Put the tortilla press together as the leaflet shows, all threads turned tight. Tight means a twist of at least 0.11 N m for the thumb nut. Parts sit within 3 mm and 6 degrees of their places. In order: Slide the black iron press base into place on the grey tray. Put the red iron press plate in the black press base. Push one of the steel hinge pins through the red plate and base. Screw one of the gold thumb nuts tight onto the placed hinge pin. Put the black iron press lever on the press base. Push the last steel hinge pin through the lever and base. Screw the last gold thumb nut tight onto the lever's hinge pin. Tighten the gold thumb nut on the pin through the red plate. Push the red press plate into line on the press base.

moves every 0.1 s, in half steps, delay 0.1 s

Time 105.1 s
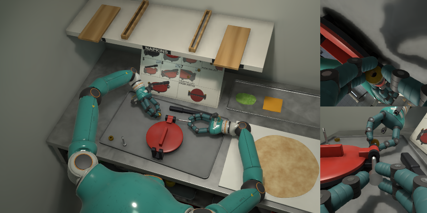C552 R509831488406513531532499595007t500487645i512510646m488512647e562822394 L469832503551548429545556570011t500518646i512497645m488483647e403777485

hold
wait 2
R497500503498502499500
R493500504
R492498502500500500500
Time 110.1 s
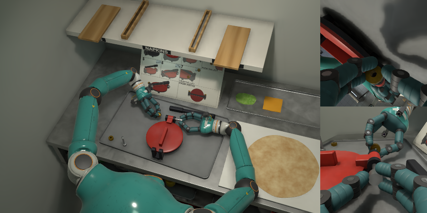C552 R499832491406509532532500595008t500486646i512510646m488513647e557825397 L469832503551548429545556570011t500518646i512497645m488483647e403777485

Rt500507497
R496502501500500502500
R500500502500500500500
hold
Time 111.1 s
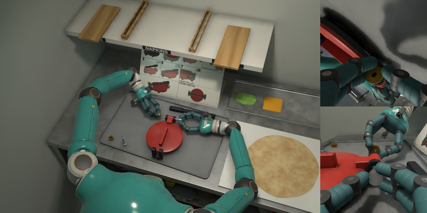C552 R498831491406509532532500595008t500487645i512510647m488513647e557825397 L469832503551548429545556570011t500518646i512497645m488483647e403778485

R502502501t500507497i500496498m500491496
R502504501t500509496i500496498m500489496
R502500500500500500500t500510496i500496498m500487495
R502500500 L500500500
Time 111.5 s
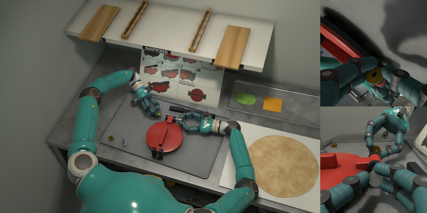C552 R499831491406509532532500595007t500487645i512508646m488513647e557825397 L469832504551548429545556570011t500518646i512497645m488483647e403777485

Ri500497499
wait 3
Rt500511496m500487495
Re513482501
Re523470503
R502500500m500488496e524466504
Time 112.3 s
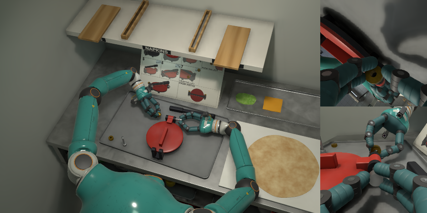C552 R499831491406509532532500595007t500487645i512508646m488513647e559822397 L469832504551548429545556570011t500518646i512497645m488483647e403777485

Re520468505
Rt500509496i500498499m500489496e518466506
R500502500e514468507
R502502500t500508497i500499500e509480504
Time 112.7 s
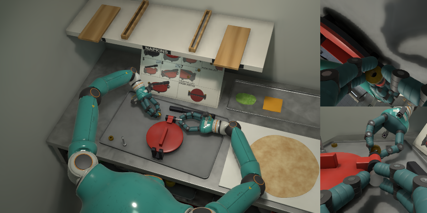C552 R499831491406509532532500595007t500488645i512509646m488514647e563815399 L469832503551548429545556570011t500518646i512497645m488483647e403777485

Rt500507497m500490496
hold
hold
hold
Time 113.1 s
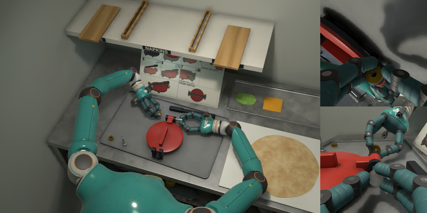C552 R499831491406509532532499595007t500487645i512509646m488514647e564814399 L469832503551548429545556570011t500518646i512497645m488483647e403777485

Rt500506498i500499500m500492497
Rt500502499m500497499
Rt500499500i500501500m500501500
Rt500498500i500502500m500502500
Rt500497500i500504500m500503500
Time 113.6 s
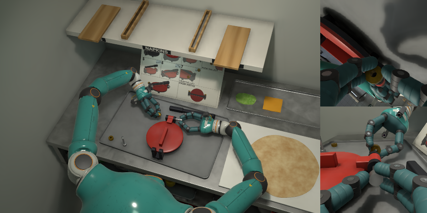C552 R499831491406509532532499595010t500486646i512509646m488516647e564814399 L469832503551548429545556570011t500518646i512497645m488483647e403777485

Rt500496500i500505500m500504500
Rt500493499i500509500m500506499
Rt500495499m500504499
Rt500497500m500502500
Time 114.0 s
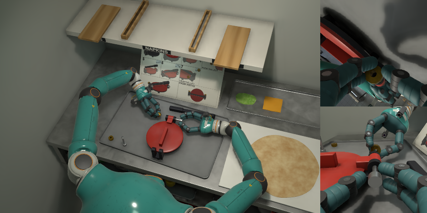C552 R499831491406509532532499595022t500480645i512517646m488520647e564814399 L469832503551548429545556570011t500518646i512497645m488483647e403777485

hold
Rm500499500
hold
Ri500501500
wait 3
R500502500499498502500
R500504500e488512503
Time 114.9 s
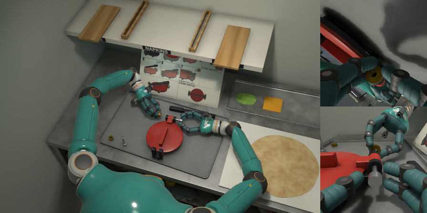C552 R499831491405509531532500595024t500479646i512520646m488520647e563814399 L469832503551548429545556570011t500518646i512497645m488483647e403777485

R500504500500498502500e488514501
Re494508501
hold
R500500500
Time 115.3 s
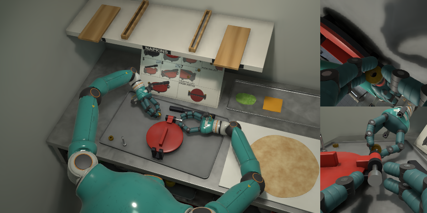C552 R499832491405507530530500595024t500479646i512520646m488520647e562816399 L469832503551548429545556570011t500518646i512497645m488483647e403777485

Rt500504500i500496500m500496500
Rt500505500i500490500m500495500
Rt500505500i500494500m500495500
Rt500505500i500495500m500495500
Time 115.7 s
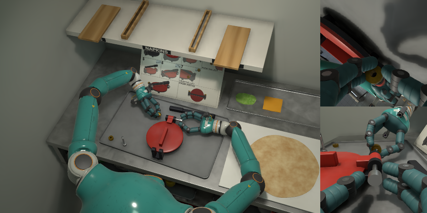C552 R499832491405507530530500595017t500483646i512515647m488517647e562816399 L469832503551548429545556570011t500518646i512497645m488483647e403777485

Rt500505500i500497500m500495500
Rt500504499i500497499m500497499
Rt500510495i500492497m500492496
Rt500514493i500490496m500488495
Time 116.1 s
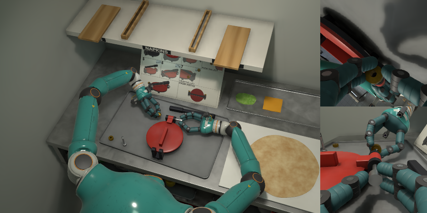C552 R499832491405507530530500595010t500486646i512511646m488515647e562816399 L469832503551548429545556570011t500518646i512497645m488483647e403777485

Rt500512494
Rt500512495m500487495
hold
Ri500495498
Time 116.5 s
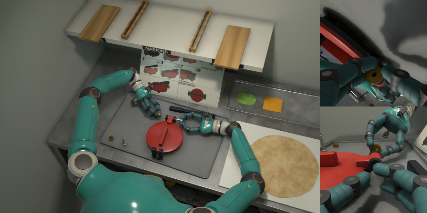C552 R499832491405507530530500595006t500488644i512507645m488514646e562816399 L469832503551548429545556570011t500518646i512497645m488483647e403777485

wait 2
R498500500500500498500
R496500501t500511495i500497498e496506501
R496502501500500498500i500497499e494510501
R496502501500500498500t500510496e494508501
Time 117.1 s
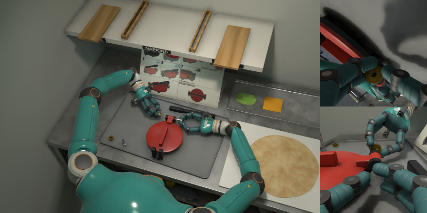C552 R499832491405509530531500595006t500488644i512507644m488514646e561817399 L469832503551548429545556570011t500518646i512497645m488483647e403777485

Rt500512495i500496499m500486495e497504503
R497502503t500514494i500494498m500485494
Rt500515493i500493497m500483493
Rt500516492
Rt500515493
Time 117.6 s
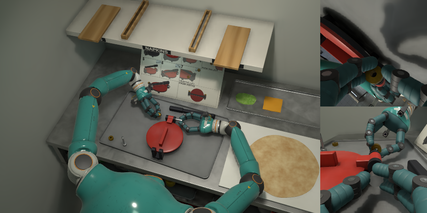C552 R499832491405509530531500595005t500488644i512506644m488514646e561817399 L469832503551548429545556570011t500518646i512497645m488483647e403777485

R498500500i500494498
R500500500e496506499
R502502500e494510499
R504502499t500512494i500497498m500486494e496510499
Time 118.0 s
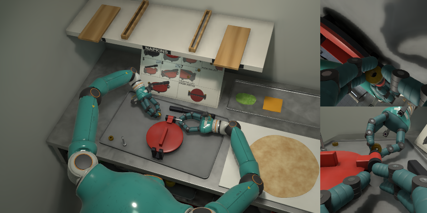C552 R499832491405509530530500595005t500488644i512506645m488514646e560818399 L469832504551548429545556570011t500518646i512497645m488483647e403777485

Rt500509496i500499500m500488496e498508499
R504500499t500511495i500498499m500487495
Rt500513494i500496498m500485494
Rt500515493i500494497m500483493
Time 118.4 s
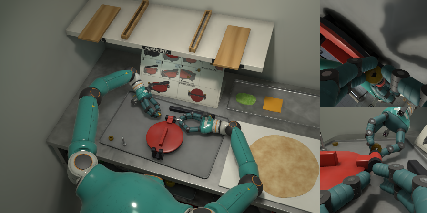C552 R499832491405509530531500595006t500488644i512507645m488514647e560819398 L469832503551548429545556570011t500518646i512497645m488483647e403777485

Rt500513494i500496498m500485493
Rt500511495i500498499m500486494
Rt500509496i500499500m500488495
R500500502e494508501
R499498502m500487495e492510502
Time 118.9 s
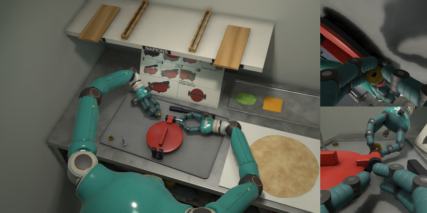C552 R499832491405509530531500595006t500488644i512507645m488514646e560820398 L469832503551548429545556570011t500518646i512497645m488483647e403777485

R494498501500500498500t500510496e494508501
R493496504e494504501
R495498503
hold
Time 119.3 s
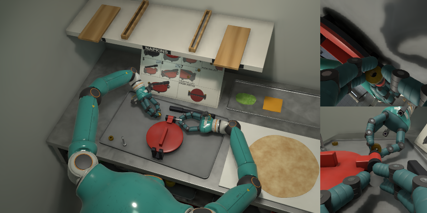C552 R498831491405510530531500595006t500488645i512507645m488514646e559821399 L469832503551548429545556570011t500518646i512497645m488483647e403777485

R499502502
hold
hold
R498502500t500512495i500497499m500486494
Rt500513494i500496498m500484493
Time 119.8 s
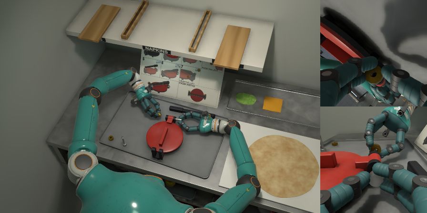C552 R498831491405510530530500595006t500488645i512507645m488514646e558821399 L469832503551548429545556570011t500518646i512497645m488483647e403777485

R500502498t500512495i500497499m500486494
Rt500510496i500499500m500487495
R498500500t500509496
R498498500
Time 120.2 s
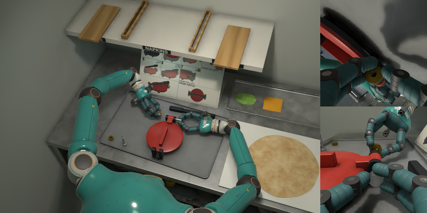C552 R498832491405510530531500595006t500488645i512507645m488514646e558821399 L469832503551548429545556570011t500518646i512497645m488483647e403777485

hold
hold
R499500502
hold
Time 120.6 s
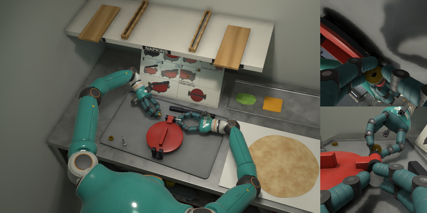C552 R498831491405510530531500595006t500488645i512507645m488514646e558821399 L469832503551548429545556570011t500518646i512497645m488483647e403777485

R500500500
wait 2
R498500500
R496500501t500508497i500500499m500488495
R494500501
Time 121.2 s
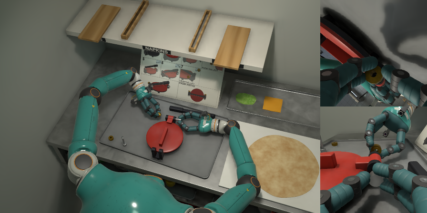C552 R497831491405510530531500595006t500488645i512507645m488514646e558821399 L469832503551548429545556570011t500518646i512497645m488483647e403777485

R492500502
R493500504
R493502504t500510496i500499500m500487494
R494502501
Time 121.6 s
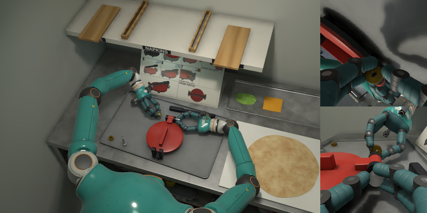C552 R496831492405510530530500595006t500488645i512507644m488514646e557822400 L469832503551548429545556570011t500518646i512497645m488483647e403777485

R496502501
hold
hold
Rt500511495i500498500m500486494
Rt500513494i500497499m500484493
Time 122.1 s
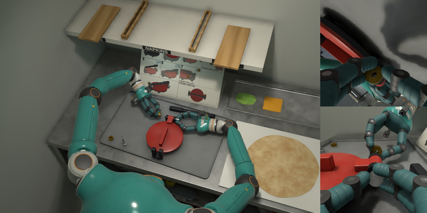C552 R495832492405510530531500595006t500488645i512507645m488514646e557822400 L469832503551548429545556570011t500518646i512497645m488483647e403777485

Rt500515492i500495498m500482492
Rt500515493
R500500502
R499498502t500515493
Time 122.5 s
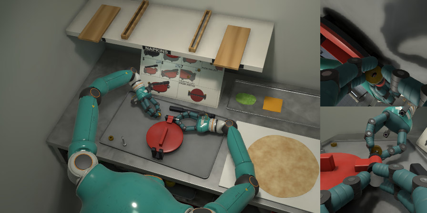C552 R495832492405510530531500595005t500488644i512507645m488514646e557822400 L469832503551548429545556570011t500518646i512497645m488483647e403777485

R497498503
hold
R496500501t500514494i500497499
Rt500515493i500495499m500481492
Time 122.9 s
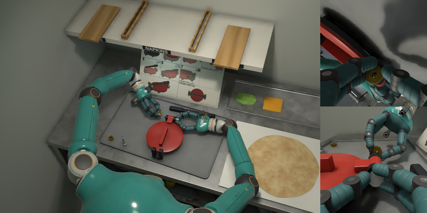C552 R495831492405510530531500595005t500488644i512507645m488514646e557822400 L469832503551548429545556570011t500518646i512497645m488483647e403777485

Rt500513494i500497499m500483492
Rt500510496i500499500m500485494
hold
Rm500486494
